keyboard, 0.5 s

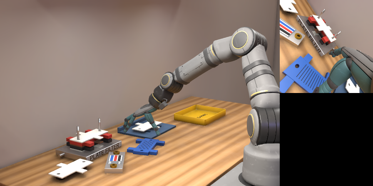R 6 477 1479, 0 100 0, -95 0 32, 81, tips 12 -22 98, 18 101 98, 3 103 97. Base. Camera 1337, 0 22 98, 100 0 0

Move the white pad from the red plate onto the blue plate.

> a90 r61 s13 i1 e7 thumb 1 0 -1 index 0 -2 2 middle 0 -1 1
